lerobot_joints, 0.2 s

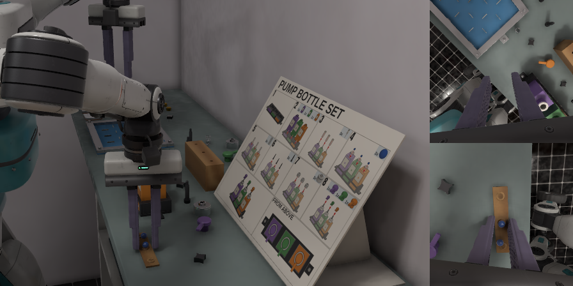R joints 109 56 -123 128 -92 70 -18, 349 -231 20, 0 0 -100, -100 5 0, 22. L joints 122 61 -93 126 -62 101 -48, 320 240 229, 0 0 -100, 91 -42 0, 35. Torso joints 328. Base. Camera 307 -1092 509, 18 93 -33, 98 -18 2
{"right_j1.pos": 108.6, "right_j2.pos": 55.6, "right_j3.pos": -123.0, "right_j4.pos": 127.9, "right_j5.pos": -92.3, "right_j6.pos": 70.0, "right_j7.pos": -17.8, "right_grip.pos": 18, "left_j1.pos": 122.1, "left_j2.pos": 61.3, "left_j3.pos": -92.6, "left_j4.pos": 126.3, "left_j5.pos": -62.1, "left_j6.pos": 101.2, "left_j7.pos": -47.6, "left_grip.pos": 27, "t1.pos": 328.4, "forward.pos": 0.0, "left.pos": 0.0, "turn_left.pos": 0.0}

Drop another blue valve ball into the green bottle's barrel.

{"right_j1.pos": 108.6, "right_j2.pos": 55.6, "right_j3.pos": -123.0, "right_j4.pos": 127.9, "right_j5.pos": -92.3, "right_j6.pos": 70.0, "right_j7.pos": -17.8, "right_grip.pos": 6, "left_j1.pos": 122.1, "left_j2.pos": 61.3, "left_j3.pos": -92.6, "left_j4.pos": 126.3, "left_j5.pos": -62.1, "left_j6.pos": 101.2, "left_j7.pos": -47.6, "left_grip.pos": 27, "t1.pos": 328.4, "forward.pos": -0.2, "left.pos": 0.0, "turn_left.pos": 0.0}
